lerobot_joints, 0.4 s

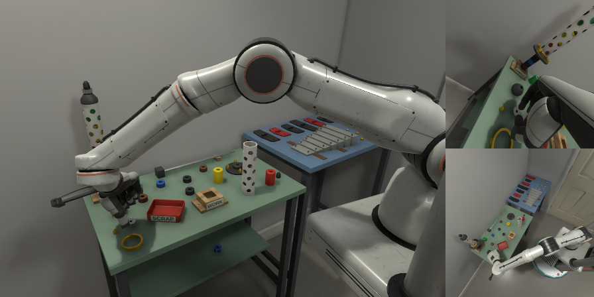R joints -61 62 65 -68 64 71, 533 557 768, 2 -22 -97, 100 -1 2, 4, tips 24 48 155, 25 86 157, 9 62 105, -14 57 94, -30 55 85. Torso joints 526. Base. Camera -230 553 1330, 84 -34 -42, -38 -93 0
{"j1.pos": -60.6, "j2.pos": 62.2, "j3.pos": 65.5, "j4.pos": -67.8, "j5.pos": 63.7, "j6.pos": 71.3, "grip.pos": 3, "thumb_x.pos": 24.0, "thumb_y.pos": 48.1, "thumb_z.pos": 154.7, "index_x.pos": 25.1, "index_y.pos": 85.9, "index_z.pos": 157.2, "middle_x.pos": 9.1, "middle_y.pos": 61.6, "middle_z.pos": 104.8, "ring_x.pos": -14.1, "ring_y.pos": 57.2, "ring_z.pos": 93.8, "little_x.pos": -30.4, "little_y.pos": 55.2, "little_z.pos": 84.7, "t1.pos": 525.6, "forward.pos": 0.0, "left.pos": 0.0, "turn_left.pos": 0.0}

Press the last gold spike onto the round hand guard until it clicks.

{"j1.pos": -61.8, "j2.pos": 67.2, "j3.pos": 58.4, "j4.pos": -66.7, "j5.pos": 65.1, "j6.pos": 68.3, "grip.pos": 3, "thumb_x.pos": 24.2, "thumb_y.pos": 47.2, "thumb_z.pos": 154.7, "index_x.pos": 25.0, "index_y.pos": 85.4, "index_z.pos": 157.1, "middle_x.pos": 9.0, "middle_y.pos": 61.7, "middle_z.pos": 105.0, "ring_x.pos": -14.1, "ring_y.pos": 57.1, "ring_z.pos": 93.5, "little_x.pos": -29.4, "little_y.pos": 55.5, "little_z.pos": 84.3, "t1.pos": 525.7, "forward.pos": 0.0, "left.pos": 0.1, "turn_left.pos": 0.0}
